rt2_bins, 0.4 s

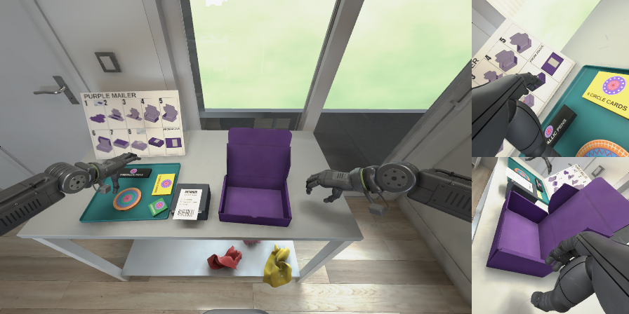R 438 -254 943, 8 11 -99, 54 83 14, 40, tips 13 13 104, 18 66 105, 3 65 105, -11 66 102, -23 67 92. L 551 396 900, 23 -1 -97, -93 29 -23, 81, tips 13 31 89, 18 -110 90, 3 -111 90, -11 -111 87, -26 -104 71. Base. Head 0 45. Camera 134 0 1416, 71 0 -71, 0 -100 0

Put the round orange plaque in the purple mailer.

0 128 128 128 128 128 128 130 128 128 128 128 128 128 128 128 128 128 128 128 128 128 128 103 139 112 128 160 118 0 128 128 128 128 128 128 128 128 128 128 128 128 128 128 128 128 128 128 128 128
